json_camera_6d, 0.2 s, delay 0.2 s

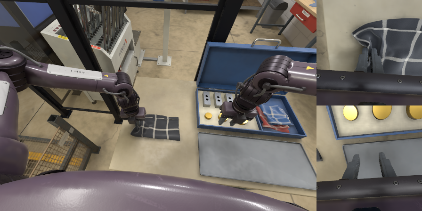R 298 74 573, 0 56 83, 99 10 -7, 38. L -110 93 693, 6 57 82, 100 2 -8, 6. Base. Head 7 56. Camera 647, 0 -56 -83
{"right": {"position": [0.298, 0.074, 0.573], "rotation": [0.122, -0.822, 0.557, 0.993, 0.100, -0.069], "gripper": 0.038}, "left": {"position": [-0.110, 0.093, 0.693], "rotation": [0.059, -0.824, 0.564, 0.997, 0.015, -0.081], "gripper": 0.006}, "base": [0.000, 0.000, 0.000], "head": [0.121, 0.969]}

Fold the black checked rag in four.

{"right": {"position": [0.298, 0.074, 0.573], "rotation": [0.122, -0.822, 0.556, 0.993, 0.100, -0.069], "gripper": 0.038}, "left": {"position": [-0.094, 0.084, 0.675], "rotation": [0.058, -0.827, 0.559, 0.998, 0.032, -0.057], "gripper": 0.007}, "base": [0.000, 0.000, 0.000], "head": [0.120, 0.969]}
